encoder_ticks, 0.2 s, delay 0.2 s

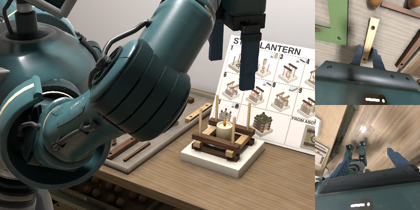R joints 158 55 -114 102 -45 115 -131, 312 -279 507, 0 0 -100, 0 -100 0, 110. L joints 65 109 -102 111 84 -54 -47, 212 534 40, -1 0 -100, -78 -63 1, 29. Torso joints 442. Base. Camera 17 -953 799, 23 87 -44, 96 -26 -1
3851,2671,756,3210,1536,3358,563,110,2785,3287,884,3314,3004,1434,1508,29,442,0,0,2048

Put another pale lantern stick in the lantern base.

3850,2671,756,3210,1536,3358,563,110,2774,3266,864,3298,2993,1465,1520,29,442,0,0,2048
